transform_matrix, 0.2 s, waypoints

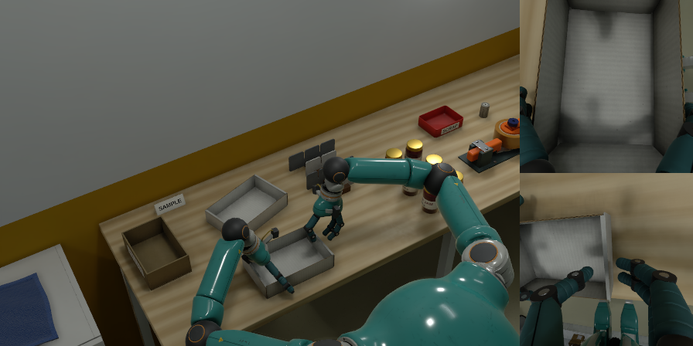R 528 -71 71, 1 19 -98, -8 -98 -19, 32, tips 0 -27 144, 12 21 146, -12 24 146. L 545 82 17, -4 -46 -89, -100 7 1, 126, tips 0 103 125, 12 -103 128, -12 -102 128. Camera -514 709 1444, 66 -37 -65, -54 -84 -6
right matrix: 0.997 -0.079 0.014 0.528 -0.080 -0.978 0.191 -0.071 -0.001 -0.191 -0.982 0.071; gripper: 0.032; thumb: 0.000 -0.027 0.144; index: 0.012 0.021 0.146; middle: -0.012 0.024 0.146
left matrix: -0.062 -0.997 -0.040 0.545 -0.886 0.074 -0.458 0.082 0.460 0.007 -0.888 0.017; gripper: 0.126; thumb: 0.000 0.103 0.125; index: 0.012 -0.103 0.128; middle: -0.012 -0.102 0.128

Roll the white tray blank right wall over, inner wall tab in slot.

right matrix: 0.997 -0.074 0.030 0.512 -0.080 -0.918 0.389 -0.097 -0.002 -0.390 -0.921 0.131; gripper: 0.036; thumb: 0.000 -0.026 0.145; index: 0.012 0.026 0.146; middle: -0.012 0.026 0.147
left matrix: -0.051 -0.998 -0.035 0.545 -0.882 0.061 -0.467 0.082 0.469 0.007 -0.883 0.077; thumb: 0.000 0.101 0.127; index: 0.012 -0.102 0.128; middle: -0.012 -0.101 0.131
